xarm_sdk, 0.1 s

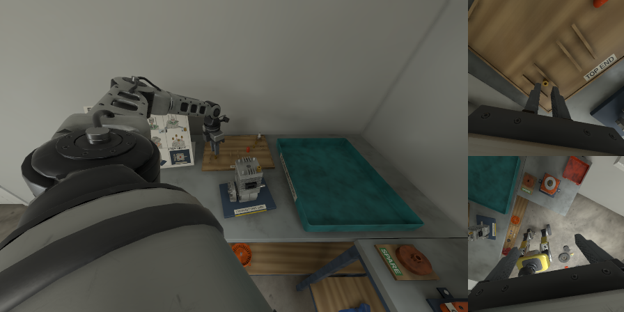R 346 -208 541, 0 0 -100, 0 -100 0, 110. L 367 585 63, 0 0 -100, -2 -100 0, 21. Base. Head 53 42. Camera 90 67 550, 45 59 -67, 80 -60 0
right.set_servo_cartesian([346.0, -208.4, 540.7, -180.0, 0.0, 0.0])
right.set_gripper_position(850)
left.set_servo_cartesian([367.2, 584.6, 63.3, -180.0, 0.0, -1.2])
left.set_gripper_position(165)
base.move(0.0, 0.0, 0.0)
head.move(52.9, 42.1)

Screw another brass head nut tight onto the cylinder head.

right.set_servo_cartesian([346.0, -208.3, 540.7, -180.0, -0.1, 0.0])
left.set_servo_cartesian([366.4, 585.2, 54.3, -180.0, 0.0, -0.7])
base.move(-0.1, 0.0, 0.0)
